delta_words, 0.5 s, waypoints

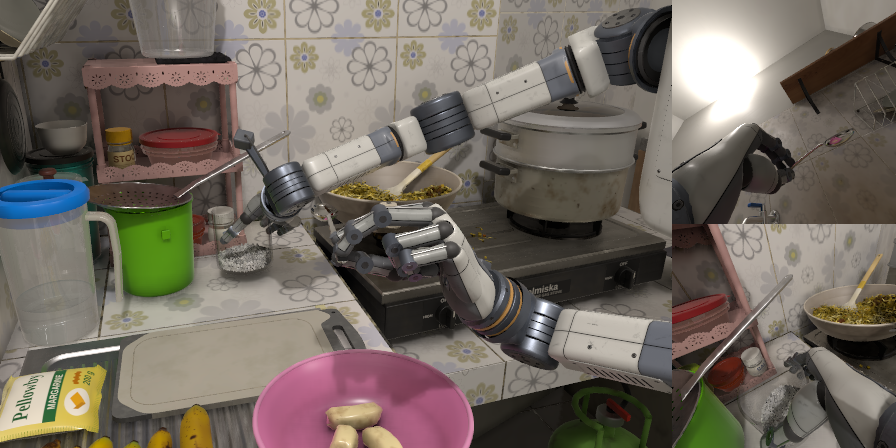R -157 359 949, -66 67 34, 45 0 89, 95, tips 13 -10 123, 21 103 125, 4 97 125, -13 95 122, -28 97 106. L 10 206 484, -98 1 -17, -1 100 10, 0, tips 15 -40 125, 24 -54 125, 6 -53 125, -10 -43 56, -22 -41 51. Camera 455, 0 35 94, 100 0 0

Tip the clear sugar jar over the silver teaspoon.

R right 18 up 54 near 37 tipaway 5 ccw 14 tipright 2 close 14t505545501i500479504m500484499r500496500l500501500 L right 0t501490497i499504499m500506497r500501500l500500500
